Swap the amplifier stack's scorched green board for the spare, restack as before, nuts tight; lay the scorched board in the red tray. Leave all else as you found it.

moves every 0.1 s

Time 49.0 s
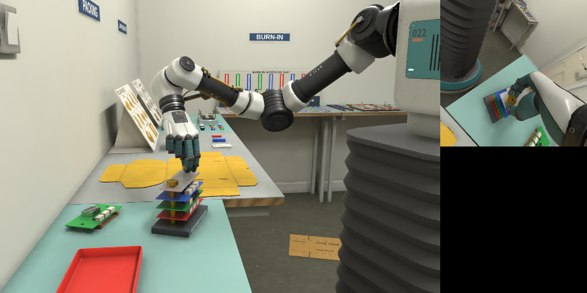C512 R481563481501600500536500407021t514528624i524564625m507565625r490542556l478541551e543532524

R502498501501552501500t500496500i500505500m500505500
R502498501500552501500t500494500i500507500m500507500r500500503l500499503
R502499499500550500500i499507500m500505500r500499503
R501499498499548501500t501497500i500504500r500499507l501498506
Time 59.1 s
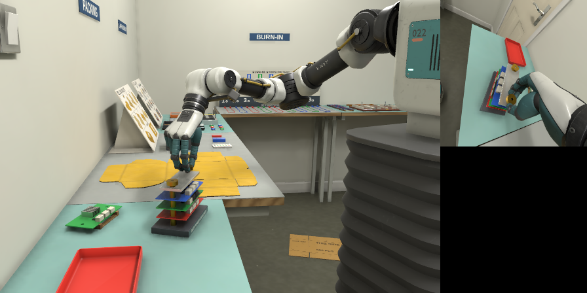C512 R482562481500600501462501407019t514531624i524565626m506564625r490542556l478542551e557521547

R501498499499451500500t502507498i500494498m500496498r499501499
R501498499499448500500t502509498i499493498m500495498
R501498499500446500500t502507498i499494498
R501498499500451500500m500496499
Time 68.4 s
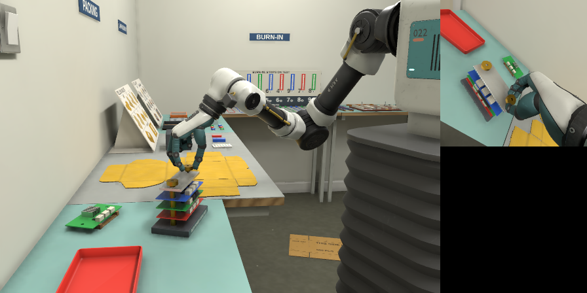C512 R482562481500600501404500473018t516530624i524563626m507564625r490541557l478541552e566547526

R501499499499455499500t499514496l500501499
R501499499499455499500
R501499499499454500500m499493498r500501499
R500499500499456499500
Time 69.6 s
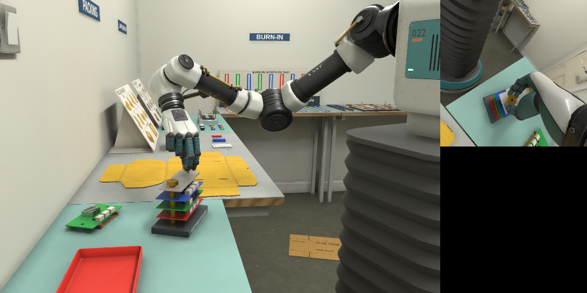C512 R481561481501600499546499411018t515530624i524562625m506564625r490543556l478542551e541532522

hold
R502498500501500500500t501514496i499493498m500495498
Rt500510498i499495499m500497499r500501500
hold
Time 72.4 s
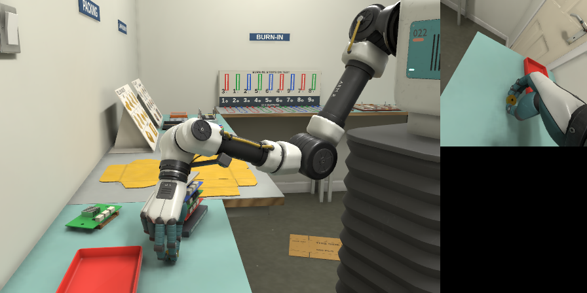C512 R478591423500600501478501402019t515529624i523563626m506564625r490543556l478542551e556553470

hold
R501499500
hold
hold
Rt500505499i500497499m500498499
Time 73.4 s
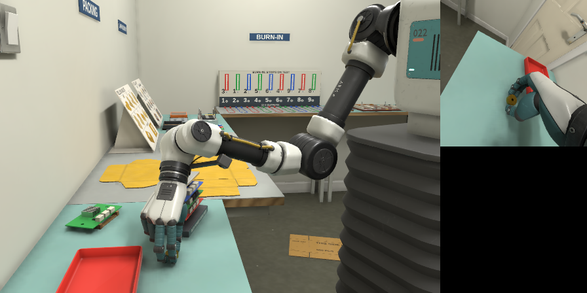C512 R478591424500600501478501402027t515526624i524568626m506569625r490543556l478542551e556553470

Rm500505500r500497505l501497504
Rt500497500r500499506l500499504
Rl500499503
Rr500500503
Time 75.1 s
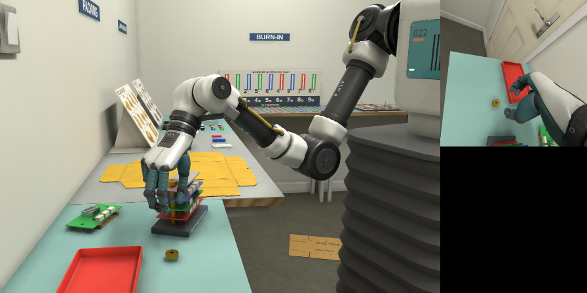C512 R478564427500600500445500416039t515520624i524574626m506574625r490541566l478539559e556553466

R499471522500519500500
R499478527500519500500
R498486533501519500500
R498492535501519500500
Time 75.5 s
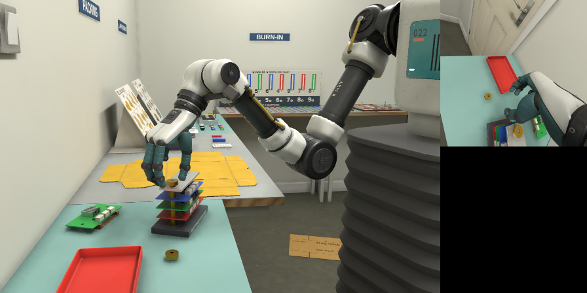C512 R477556437500600500426500433039t515520624i524574626m506574625r490541566l478539559e555553471

R498496537500520500500
R498499535500519500500
R498501532500518500500
R499502525501515500500
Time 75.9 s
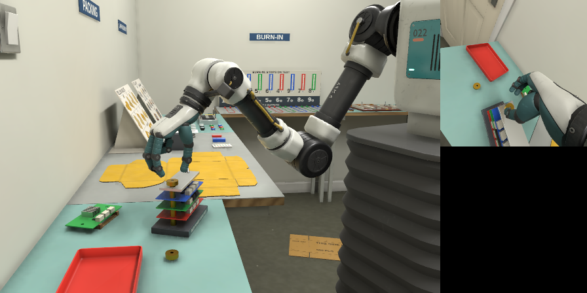C512 R476555450500600499411500454039t515520624i524574626m506574625r490541566l478539559e556555482

R500501515
hold
R501498500500500500500
hold
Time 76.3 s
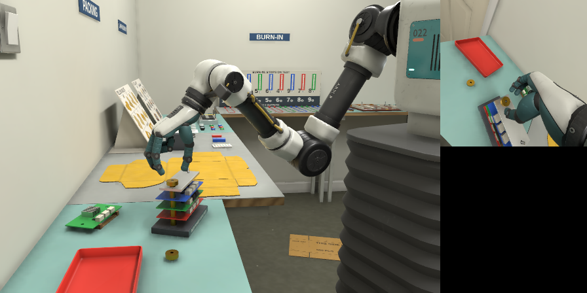C512 R475556454501600500408500461039t515520624i524574626m506574625r490541566l478539559e557555485

hold
R501507499
R501515499
R501518499
R501513499501500501500
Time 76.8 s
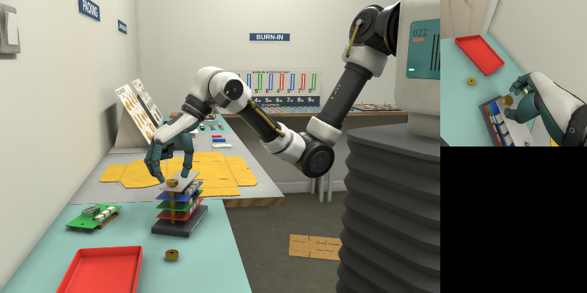C512 R475561454501600500408501461039t515520624i524574626m506574625r490541566l478539559e559556485

R501506499
R502502499
hold
hold
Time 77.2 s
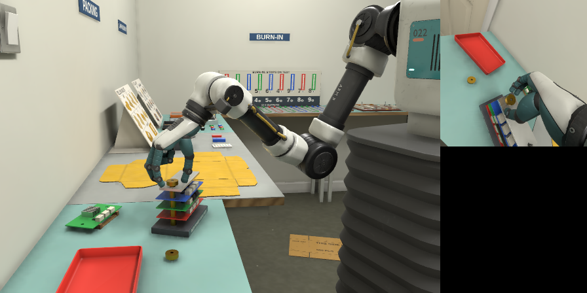C512 R475563454500600501408500461039t515520624i524574626m506574625r490541566l478539559e561557485

hold
Rt500512500i500487500m500489501
hold
Rt500508500i500494500
Rt501511497i499494498m500496498r500500499
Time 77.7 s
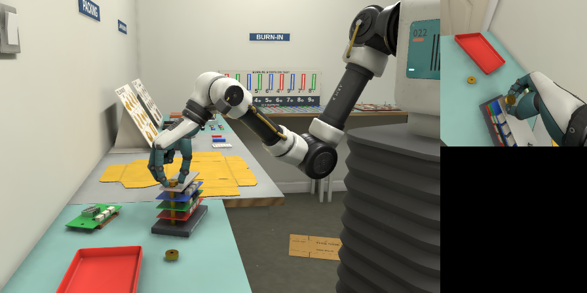C512 R475563454500600501408500461021t515528625i524565626m506564626r490541566l478539559e561557485

Rt503525490i498487495m500490494r500500497l501500498
Rt504530487i498484494m500487493
R501498499500489500500t503529488r500500497l501501497
R500498499500470500500t503531487i497483494m499486494r500500497
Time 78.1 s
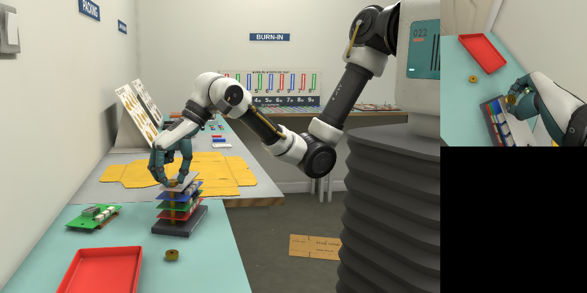C512 R475563454500600501412500453018t516531624i524563625m506564625r490541562l479540556e560557486

R500498500500453500500t503533485i497482493m499484493l501501498
R500498500499445500500t503535484i497481493r500500497l500500498
R501498500499446500500t504539481i496479492m500482492l500500498
R501497499499464500500t504539480i495479491m499482491r500501497l500500498
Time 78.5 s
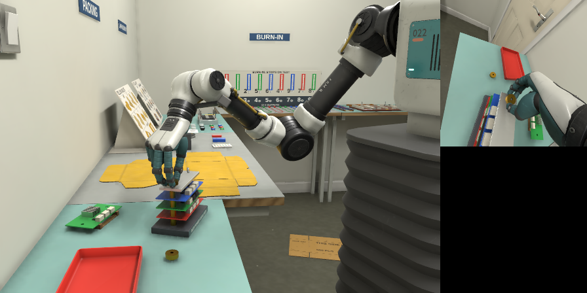C512 R475563454499600500461500408017t515531624i525563625m507564625r490541559l479540554e550549503

Rt505537482i495479492l500501498
Rt505535483i496480492m499483492r500501498l500501498
Rt504533485i497481493m501486494r499501498
R501498499500500500500t504529488i497483494m502489495l500501499
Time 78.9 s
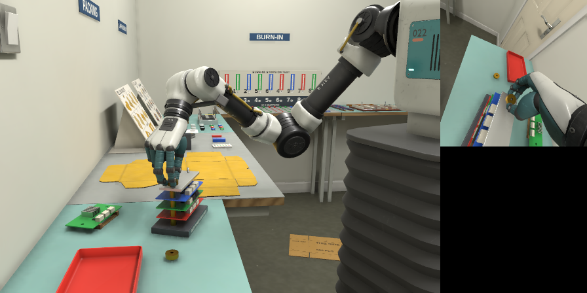C512 R475563454500600500467500406016t515531624i525563625m505562625r490542556l478541551e548547504

R501498499500488500500t502521493i497487496m501492497r499501499l500501499
R501498499501470500500t502519493i496488496m501493497r500501499
R501498499500456500500t503519494i497489496
R501498499500451499500t503518494
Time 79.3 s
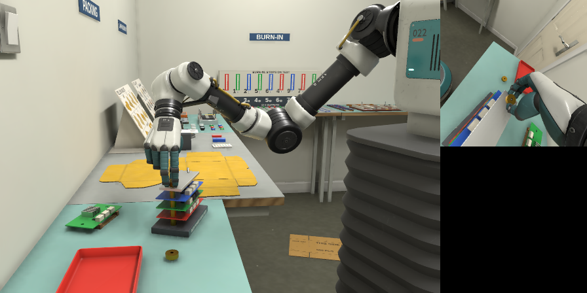C512 R475563454500600500507500400018t515530624i524563625m506563625r490543555l478542551e542544501

R501498499500462499500
R501498499500479500500t502519494m500493497
R502498500
Rt502521493i497488496m500493497
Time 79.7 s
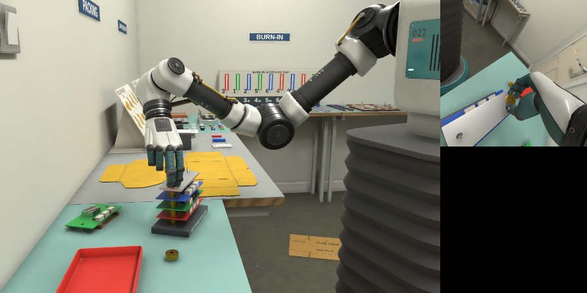C512 R475563454500600500533500406018t515530624i524563625m506563625r490543555l478542551e536539494

Rt502519494i497489497
Rt502514496i498492498m500495498
R501498500500502500500t501504499i500497499m500498499
R501498500500508500500t500499500i501501500m500501500
R502498500501526500500t500497500i500503500m500503500
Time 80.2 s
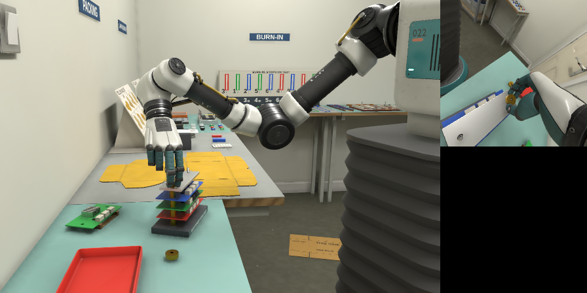C512 R475563454500600500529500404020t514529624i525564626m506565625r490543555l478542551e537540495

R502498500501544500500t500495500i500505500m500505500
R502499500500556501500t501492500i499508499m500507500r500499502l500499501
R502498499500558501500t501494500m500505500r500498506l501498505
R502498498500558501500t501497500i499503500m501502500r500499504l500498504
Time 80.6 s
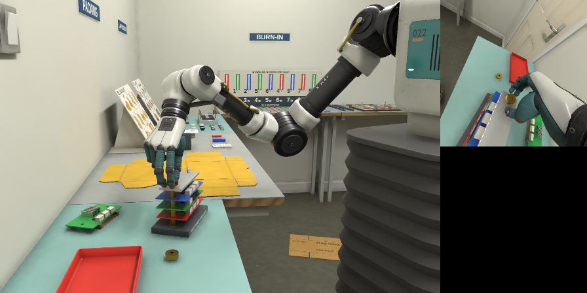C512 R475563455500600501466501406035t515522624i524572625m506571625r490541558l478541552e548547503

R501498497500557501500r500499506l501498506
R501499498500556501500i500499500r500499505
R501499498500556500500i500499500r500499505l501500504
R502499499500555500500r500500502l500500502
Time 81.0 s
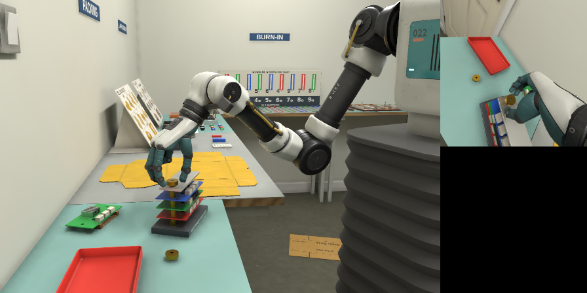C512 R475563454500600500411500455035t515521624i524572625m507572625r490540565l479539559e560556488

R502499499501555500500r500500501
R502500499501556499500
R501499498501557499500
R501499498501557499500
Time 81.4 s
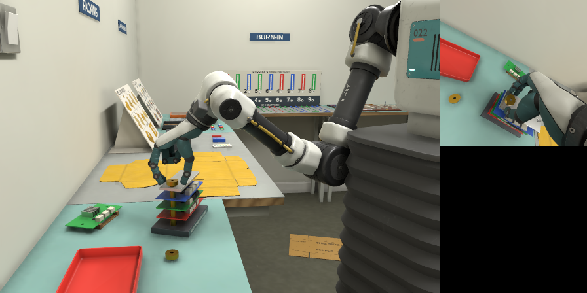C512 R475563454500600499404500527035t515521624i524572625m507572625r490540566l478539560e565556465

R501499498501558499500
R501499498501558499500
R501498498501555500500
R501497498501538500500
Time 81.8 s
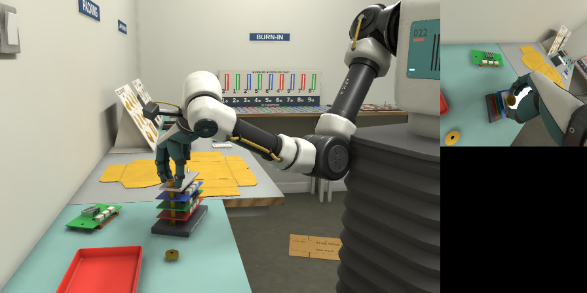C512 R475563454500600500449500586035t515521624i524572625m507572625r490540566l478539560e557549454

R501497499501518500500
R502498500
hold
hold
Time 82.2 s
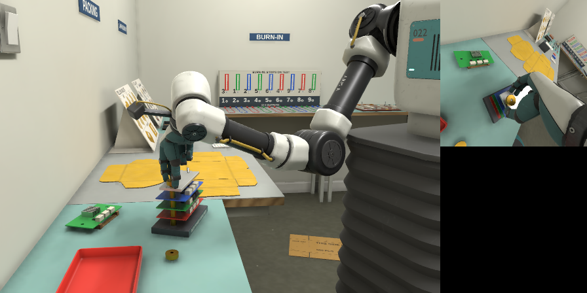C512 R475563454500600501464499593035t515521624i524572625m507572625r490540566l478539560e554546452

hold
Rt500504500i500495500m500496500
Rt500512500i500488500m500489500
Rt500504500i500497500m500498500
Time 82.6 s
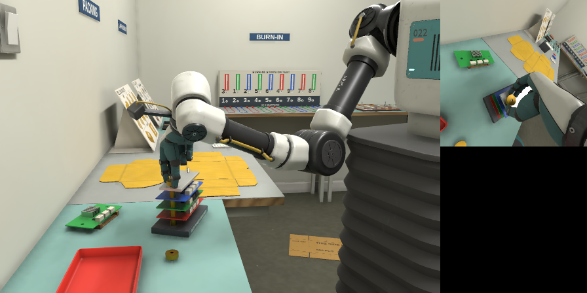C512 R475563454500600500464500593022t515528624i524564626m507565625r490540566l478539560e554546452

Rt500506499i500498499m500498499r500500499l500500499
Rt501510497i499497498m499497498r500500497l501500497
Rt501514496i499494498m499494498
Rt501512497r500500497l501501497
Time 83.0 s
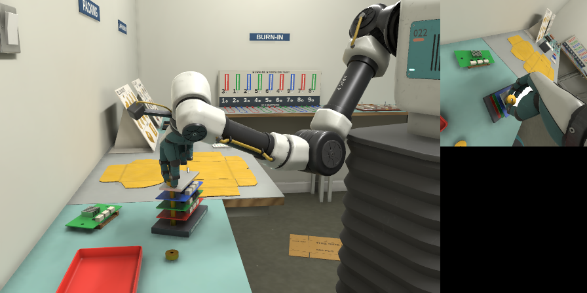C512 R475563454500600500463500593019t515530624i523564624m506565624r490540563l479539557e554546452

Rm500495499r500500497l501501497
R501498500500498500500t501512497
R501498500500481500500i499495499m500495498r500500497l500500498
R501498500500460500500l500500498
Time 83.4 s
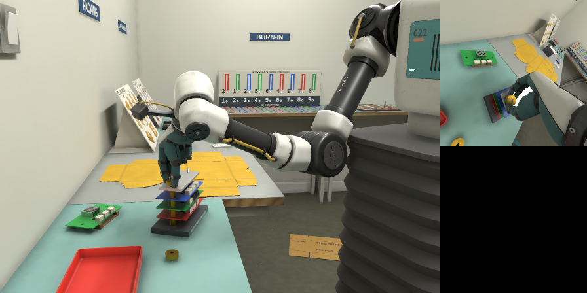C512 R475563454500600500450500587019t516530624i523563624m506564624r490540560l479540554e556547453

R502498501500446500500r500501497l500500498
R502498501500442500500
R501498501500441500500
R501498500500442501500t498513496m500496499r499501499l500501499
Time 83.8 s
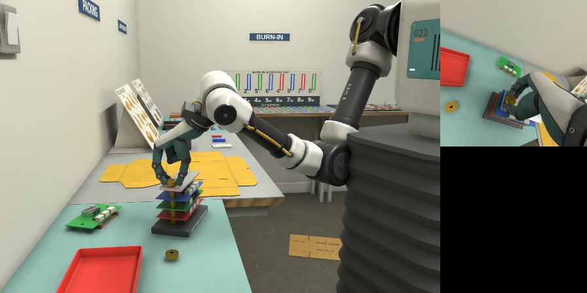C512 R475563454501600500404500528019t517530624i523564625m506564624r490541557l479540552e564555462

R501498500500443501500
R501498501500443500500
R501498501500445500500t497512497i500495499r500501499l500501499
R500498500500444499500
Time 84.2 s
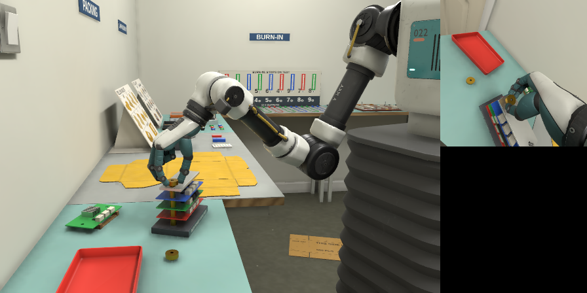C512 R475563454499600501411500455019t516530624i524564625m506564625r490542556l478541551e561557484

R500499500499444499500
R500499500499443499500
R501499501499442499500
R500499501500442499500
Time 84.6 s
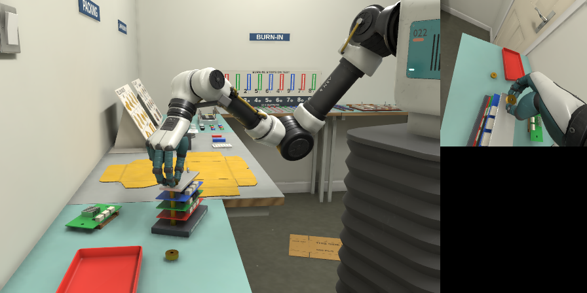C512 R475563454499600501466501406019t515530624i524563625m506565625r490542556l478542551e550549502

R500498500500441499500
R500498500500442499500
R500498500499456499500
R500498500499478499500
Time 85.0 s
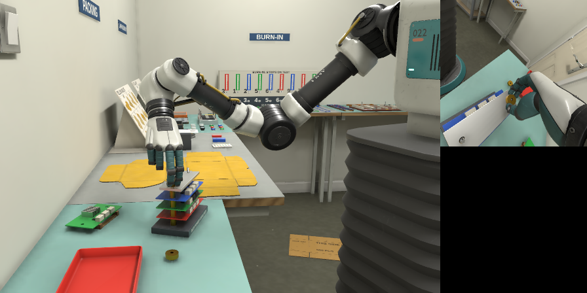C512 R475563454499600500531500405019t515530624i524564625m506565625r490542556l478542551e537540496

hold
hold
hold
R501498499501502499500t499507498i499496499m500496499r500501500
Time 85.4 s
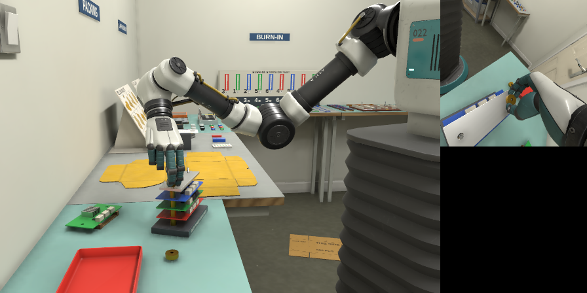C512 R475563454499600500533500405019t515531624i524564625m506565625r490542556l478542551e536539495

R501499499501507499500t500502500i500499500m500499500r500501500
R501499500501524500500t500498500i500502500m500502500r500499500
R501499500501543500500t500497500i500504500m500504500r500499500
R502499500500555500500t500493500i500507500m500507500r500499501l500500501
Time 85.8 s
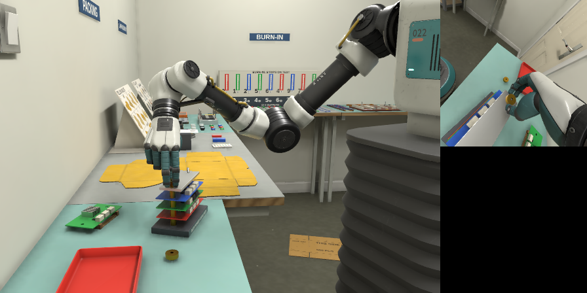C512 R475563454500600501495501400025t515528624i524567625m506568625r490542556l478542551e541543500

R502498500499557500500i499506500m500505500r500499504l500499504
R502498499500557501500r500499503l501497504
R502498498500557501500i500501500r500499506l500499504
R502499497500556500500l500500503
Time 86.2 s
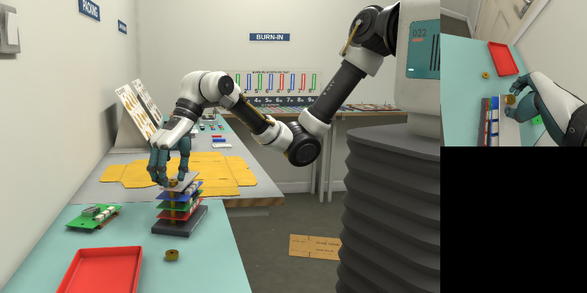C512 R475562454500600500428500431035t515522624i524572625m506572625r490540562l478540556e554552499

R501499498500556500500r500500504l500500503
R501500499501556500500r500500502
R501499499501556500500r500500502l501500502
R502500499501556499500r500500502
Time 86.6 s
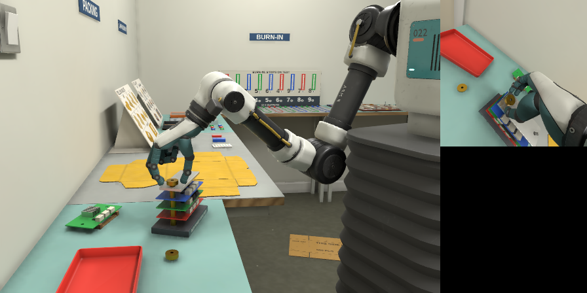C512 R475563455499600499400499498035t515522624i524572625m506572625r490540565l479540558e563558476

R502499498501557499500
R501499498501557499500l500499501
R501499497501557499500
R501499498501557499500
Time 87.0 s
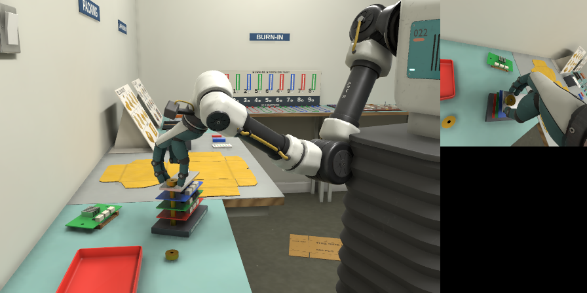C512 R475563454500600499426500567035t515522624i524572625m506572625r490540566l479539560e563553458

R501499498501556499500
R501498499501541500500
R501497499501520500500
R502498500
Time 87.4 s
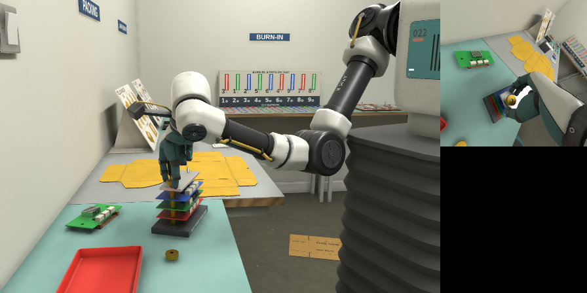C512 R475563454500600501464499593035t515522624i524572625m506572625r490540566l478539560e555546452

hold
hold
Rt500510500i500491500m500491500
Rt500503500i500499500m500499500
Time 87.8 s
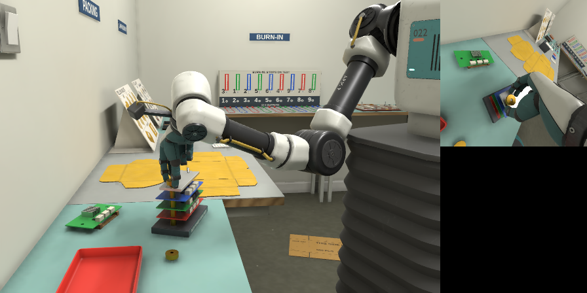C512 R475563454500600501463499593026t515527625i524568626m506568625r490540566l478539560e554546452

Rt500502500i500498500m500498500
Ri500495500m500495500
Ri500495500m500495500
Ri500494500m500495500
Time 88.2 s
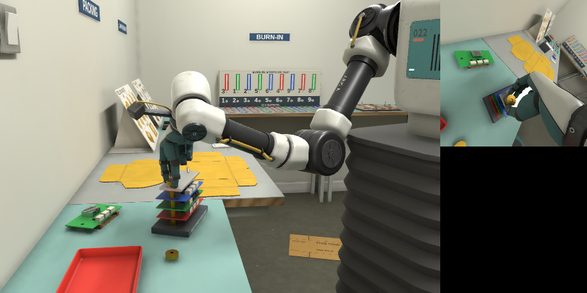C512 R475563454500600501463499593022t515526625i524563626m506564625r490540566l478539560e554546452

Rt500503499i499499499m500499499
Rt500509498i499497499m500497499r500500498l500501499
Rt501514497i499495498m500495498r500500497l501500497
Rt501514496i499493498m500494497r500500497l501501497
R501498500500492500500i499493498m500493497r500500497
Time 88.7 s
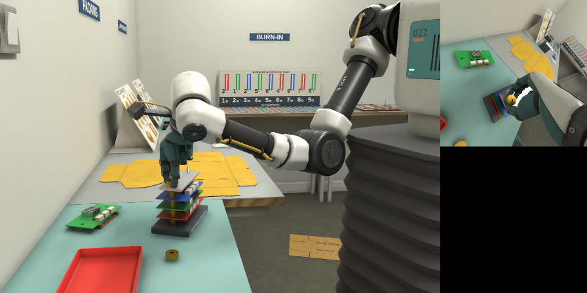C512 R475563454500600501463500593019t516529624i524563625m506563625r490540563l479540557e554546452

R501498500499472500500r500500497l501500498
R502498500499454500500i499493498r500500497l500500498
R502498500500444501500r500500497l500500498
R502498500500442501500
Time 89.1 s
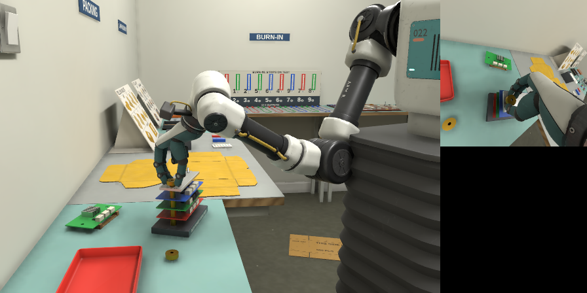C512 R475563454500600500417500556019t516529624i524562625m506563625r490540560l479540554e562552457

R501498500500441500500t499513497r500501497l500501498
R501498500500442500500
R501498500500444500500
R502498500500444501500r499501499l500501498
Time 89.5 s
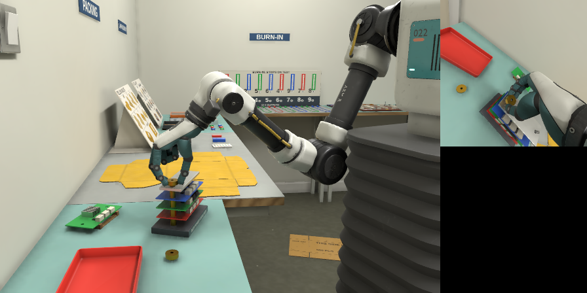C512 R475563454500600501401500483019t516529624i524562625m506563625r490541557l479541552e563557474

R501498501500444500500
R501498501500444500500
R501498501500443499500r500501499
R501498501499442499500
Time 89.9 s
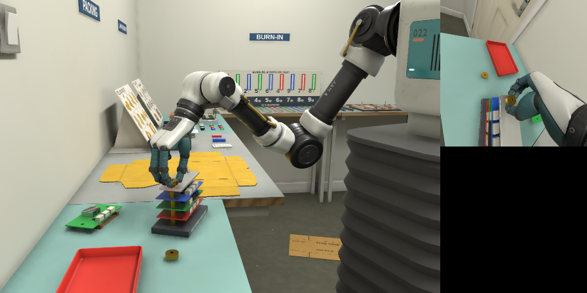C512 R475563454499600501439501421019t516529624i524563625m507563625r490542556l478542551e555553497

R501498501499442499500
R501498501499442499500
R501498501500442499500
R500497500500446499500
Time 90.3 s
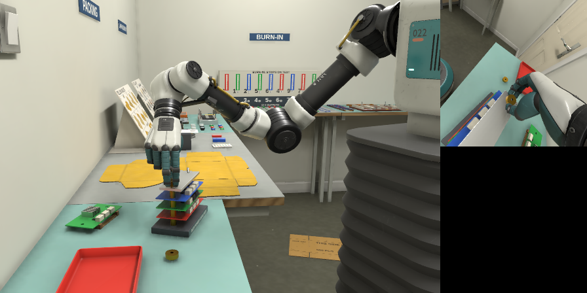C512 R475563454499600501511501401019t516529624i524563625m507564625r490542556l478542551e542543500

R501497500500465499500
hold
hold
hold
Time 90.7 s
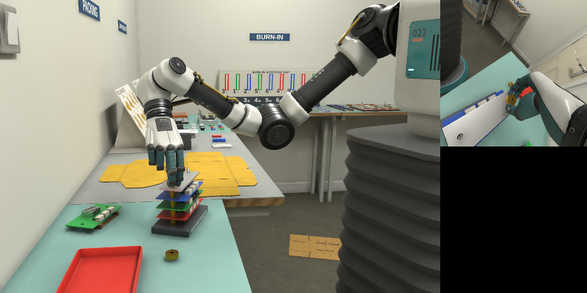C512 R475563454500600500533500405019t515529624i524563625m507564625r490542556l478542551e536540495

R501498500500502500500t499509498i499495499m500495499r500501500
R501498500500507500500t500503500i500499500m500498500r500501500
R501498501500524500500t500499500i500501500m500501500r500499500
R501499501500542500500t500497500i500503500m500503500r500499500
